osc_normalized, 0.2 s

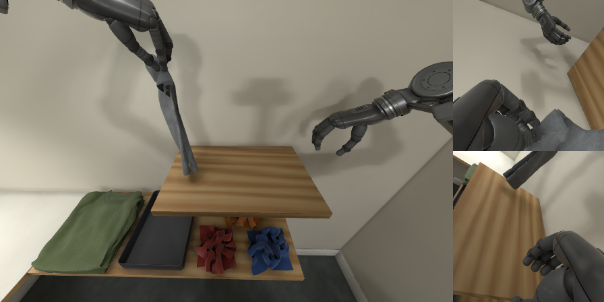R 445 -301 457, 5 12 -99, 34 93 13, 44, tips 15 17 125, 21 77 125, 4 76 126, -12 77 122, -28 79 109. L 459 146 671, 55 -12 -83, -9 97 -21, 0, tips 16 -38 126, 22 -54 127, 3 -53 126, -13 -47 121, -27 -49 109. Base. Head 0 35. Camera 80 -1 707, 81 0 -58, 0 -100 0

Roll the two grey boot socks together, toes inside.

[0.000, 0.000, 0.000, 0.000, 0.000, 0.000, 0.08, 0.000, 0.000, 0.000, 0.000, 0.000, 0.000, 0.000, 0.000, 0.000, 0.000, 0.000, 0.000, 0.000, 0.000, 0.000, -0.071, 0.043, -0.026, 0.016, 0.003, 0.041, 1.00, 0.000, 0.000, 0.000, 0.000, 0.000, 0.000, 0.000, 0.000, 0.000, 0.000, 0.000, 0.000, 0.000, 0.000, 0.000, 0.000, 0.000, 0.000, 0.000, 0.000]
